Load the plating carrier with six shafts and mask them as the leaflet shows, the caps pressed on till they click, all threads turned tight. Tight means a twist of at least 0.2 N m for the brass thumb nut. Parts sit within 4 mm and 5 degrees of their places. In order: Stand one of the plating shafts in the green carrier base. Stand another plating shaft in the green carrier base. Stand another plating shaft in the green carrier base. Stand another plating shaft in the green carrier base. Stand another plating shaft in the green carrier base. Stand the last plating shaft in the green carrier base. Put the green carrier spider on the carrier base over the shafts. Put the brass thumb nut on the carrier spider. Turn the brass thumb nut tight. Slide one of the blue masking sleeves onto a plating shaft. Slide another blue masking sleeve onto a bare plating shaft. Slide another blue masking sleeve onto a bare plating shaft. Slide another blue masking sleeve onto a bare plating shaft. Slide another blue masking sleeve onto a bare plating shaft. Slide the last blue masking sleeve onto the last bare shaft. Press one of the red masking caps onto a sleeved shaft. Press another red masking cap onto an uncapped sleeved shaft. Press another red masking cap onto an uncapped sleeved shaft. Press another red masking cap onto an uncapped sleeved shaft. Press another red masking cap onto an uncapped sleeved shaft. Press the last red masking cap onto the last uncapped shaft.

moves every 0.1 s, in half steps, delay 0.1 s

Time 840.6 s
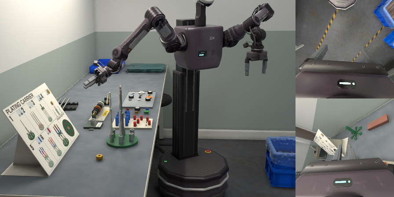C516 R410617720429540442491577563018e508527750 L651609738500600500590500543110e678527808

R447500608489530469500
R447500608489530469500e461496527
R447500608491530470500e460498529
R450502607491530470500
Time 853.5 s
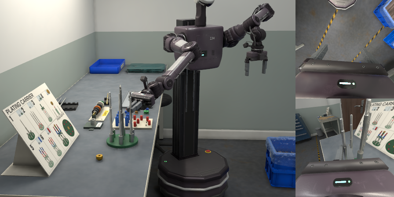C516 R479622623450521416414500552010e560574733 L651609738500600500590500543110e678527808

hold
hold
hold
hold
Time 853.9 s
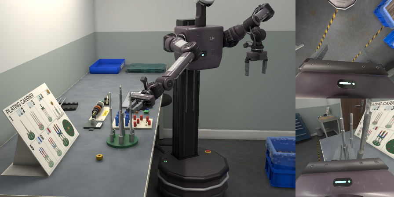C516 R479623623450521416414500552018e559574733 L651609738500600500590500543110e678527808

hold
hold
hold
hold
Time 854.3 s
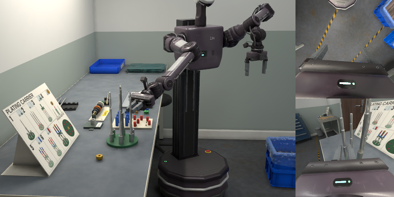C516 R479622623450521416414500552018e559574733 L651609738500600500590500543110e678527808

hold
hold
hold
R507496513e504492502
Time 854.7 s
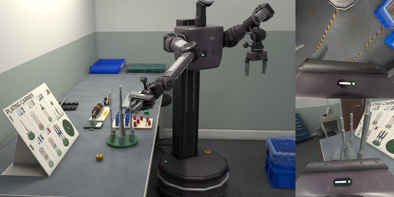C516 R479622623450521416414500552018e559574733 L651609738500600500590500543110e678527808

R511494526498500499500
R507490544497504496500
R496490561495508493500
R477490576491514486500
